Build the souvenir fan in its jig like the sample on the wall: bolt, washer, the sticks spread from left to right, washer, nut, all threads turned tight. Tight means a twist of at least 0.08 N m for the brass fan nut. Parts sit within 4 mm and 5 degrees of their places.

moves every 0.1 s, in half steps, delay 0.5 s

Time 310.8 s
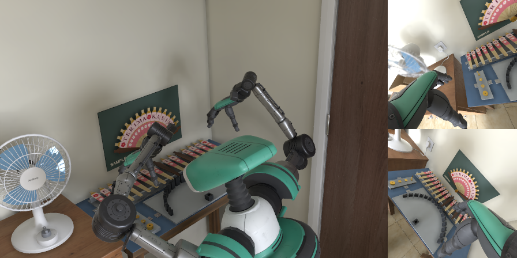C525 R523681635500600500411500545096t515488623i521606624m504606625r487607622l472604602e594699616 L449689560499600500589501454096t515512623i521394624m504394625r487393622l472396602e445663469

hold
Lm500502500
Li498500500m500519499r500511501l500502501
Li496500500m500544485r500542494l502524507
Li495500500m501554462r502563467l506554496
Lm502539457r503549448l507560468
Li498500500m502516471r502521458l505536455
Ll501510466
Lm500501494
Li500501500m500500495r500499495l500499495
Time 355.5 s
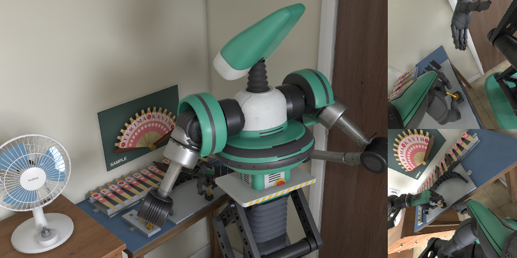C525 R548728616421522443460552575096t515488623i521606624m504606625r487607622l472604602e646680562 L504745624504600495426500433018t517476606i517430608m507457574r490460566l478461559e462700532

L437498576501498502500
L434504581503500500500
L432506583504500502500
L432506583
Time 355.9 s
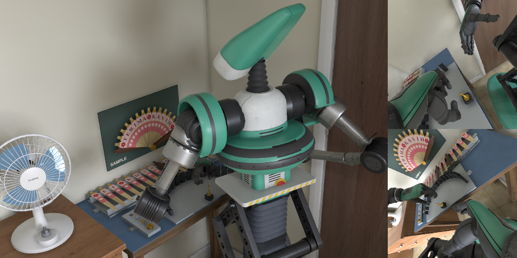C525 R548728616421522443460552575096t515488623i521606624m504606625r487607622l472604602e646680562 L500736630503600496427499432018t517476606i517430608m507457574r490460566l478461559e459700538

L432506583502498503500
L434508581504498505500
L436512577
L441522568504498502500
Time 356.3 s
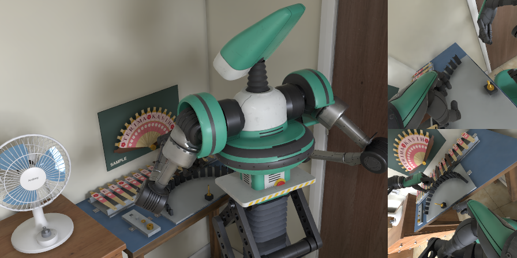C525 R548728617421522443460552575096t515488623i521606624m504606625r487607622l472604602e646680562 L486736647503600497427500432018t517476606i517430608m507457574r490460566l478461559e458700552

L448530560
L457538549
L464538538
L472530526
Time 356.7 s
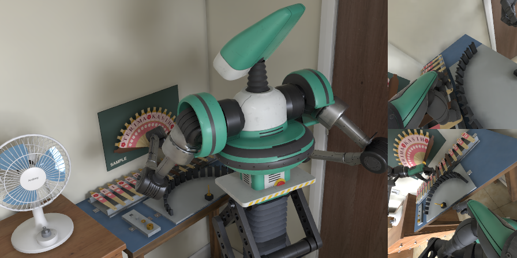C525 R548728616421522443460552575096t515488623i521606624m504606625r487607622l472604602e646680562 L471738666501600499428500431018t517476606i517430608m507457574r490460566l478461559e457696568

L479518519
L487508513
L492504506501500502500
hold
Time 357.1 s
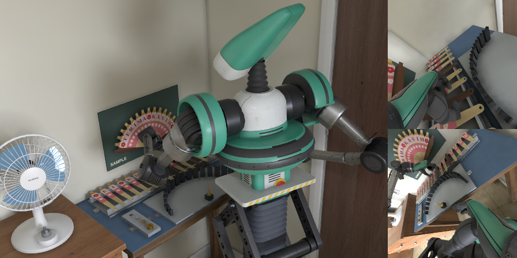C525 R548728616421522443460552575096t515488623i521606624m504606625r487607622l472604602e646680562 L463744675501600499428500431018t517476606i517430608m507457574r490460566l478461559e459692580

hold
hold
hold
hold
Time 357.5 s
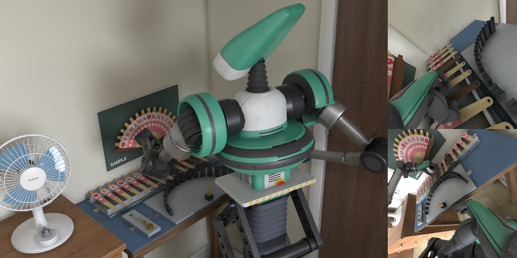C525 R548728616421522443460552575096t515488623i521606624m504606625r487607622l472604602e646680562 L460746678501600500428501430018t517476606i517430608m507457574r490460566l478461559e460689584

L500504500
L500508500500502500500
L500514500
L501516502500502500500
L500516500
L500510500
hold
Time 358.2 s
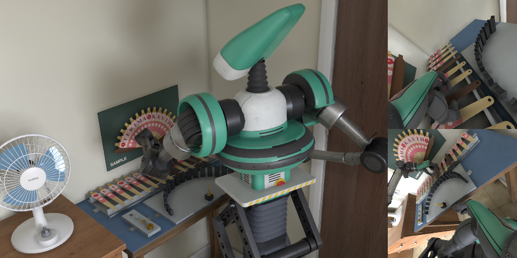C525 R548728616421522443460552575096t515488623i521606624m504606625r487607622l472604602e646680562 L460747678500600500428500431018t517476606i517430608m507457574r490460566l478461559e460689584

L500502500
Lt501497500i500503500
Lt501495500i501505500
Li501505500
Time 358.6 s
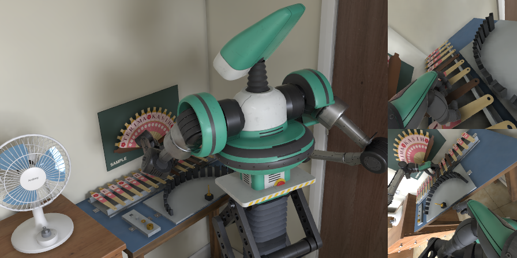C525 R548728617421522443460552575096t515488623i521606624m504606625r487607622l472604602e646680562 L460750679500600500427500432018t517476606i517430608m507457574r490460566l478461559e461689585

Li500505500
Li500505500
Lt500498500i500505500
Lt500501499i501501499
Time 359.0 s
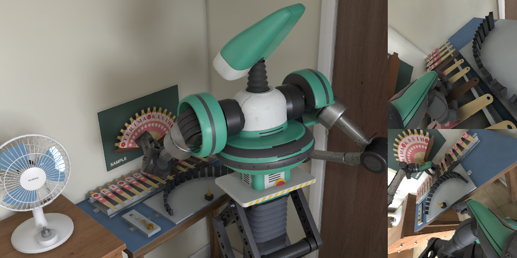C525 R548728616421522443460552575096t515488623i521606624m504606625r487607622l472604602e646680562 L460750679500600500427500431012t517473606i518434608m507457574r490460566l478461559e461689585

Lt500499499i501502498m500500498r500500498l501500498
Lm500500497r500500497
Lt500497499i500503499m500500497r500500497l501500497
Lm500500497r500500497
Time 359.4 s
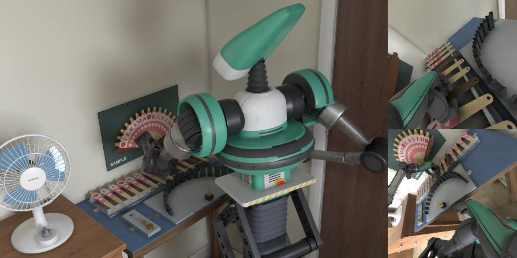C525 R548728616421522443460552575096t515488623i521606624m504606625r487607622l472604602e646680562 L460750679500600500427500431009t517472607i518438609m507457574r490460566l478461559e461689585

Lr500499498l500499498
Lr500499498
L500502500
hold
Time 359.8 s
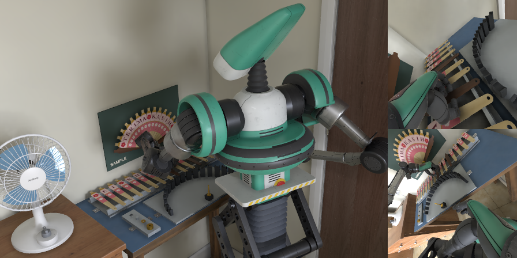C525 R548728616421522443460552575096t515488623i521606624m504606625r487607622l472604602e646680562 L460750679500600500427500431009t517471606i518437608m507457571r490460563l479461557e461689585

hold
L500504500
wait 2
L500496500
L500486500
L498468501
L500452500
L502444496500498500500
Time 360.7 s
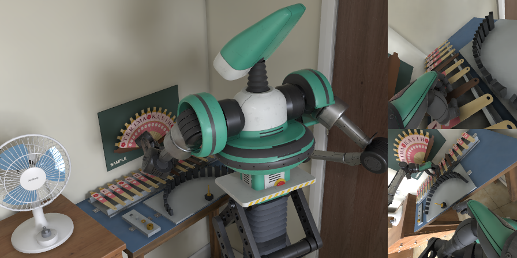C525 R548728616421522443460552575096t515488623i521606624m504606625r487607622l472604602e646680562 L460750679500600500427500431009t517471607i518437608m507457569r490459561l479460555e461689585

L506446488498494501500
L510458477500484500500
L518472464500476500500
L522488450500468500500
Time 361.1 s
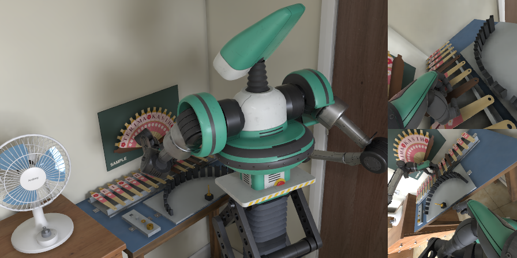C525 R548728617421522443460552575096t515488623i521606624m504606625r487607622l472604602e646680562 L460744679500600500427500431009t518471607i518437608m507457569r490459561l479460555e459689584

L526496442500464500500
L528502438499460498500
L531502438499460498500
L531502438500460500500
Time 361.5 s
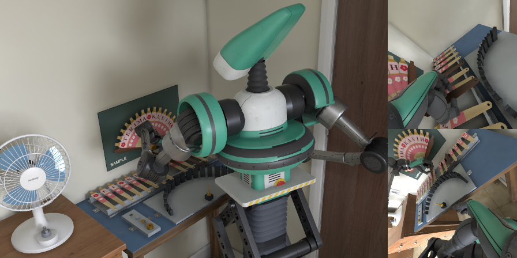C525 R548728617421522443460552575096t515488623i521606624m504606625r487607622l472604602e646680562 L462735674500600500435500424009t518471607i518437608m507457569r490459561l479460555e457692575

L531502438500462500500
L530502437497462500500e531520428
L528502438497460500500
L531504438498460501500
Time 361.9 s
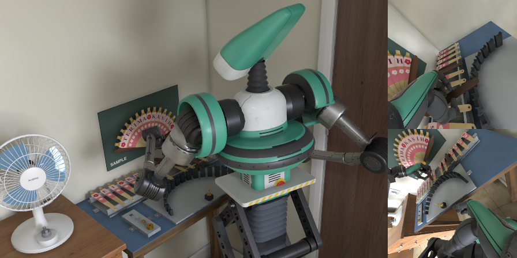C525 R548728616421522443460552575096t515488623i521606624m504606625r487607622l472604602e646680562 L468735661500600500458500409009t518471607i518437608m507457569r490459561l479460555e457698558

L529502440498460501500
L529502440498460501500
L531502438500460500500
L531504438500460500500
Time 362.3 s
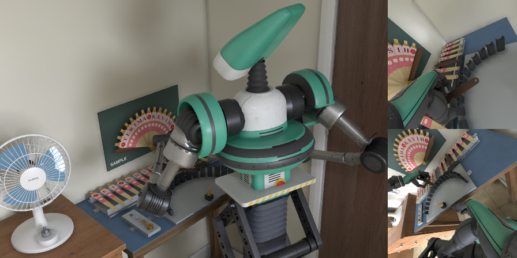C525 R548728616421522443460552575096t515488623i521606624m504606625r487607622l472604602e646680562 L474735648500600500484500401009t518471607i518437608m507457569r490459561l479460555e462702542

L528502438497462500500
L529502440497462500500
L529504442498462501500
L525508450498468501500
